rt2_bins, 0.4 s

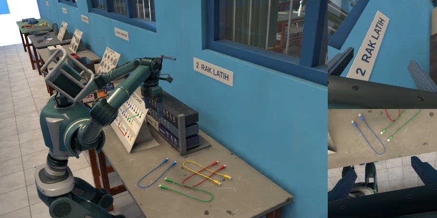R 342 -338 1173, 0 0 -100, 0 -100 0, 110. L 657 26 1210, 60 -79 -13, -35 -11 -93, 110. Base. Camera -209 -1471 1742, 43 81 -41, 87 -50 -7

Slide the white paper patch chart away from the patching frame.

0 128 128 128 128 128 128 0 100 114 83 129 251 113 0 128 128 128
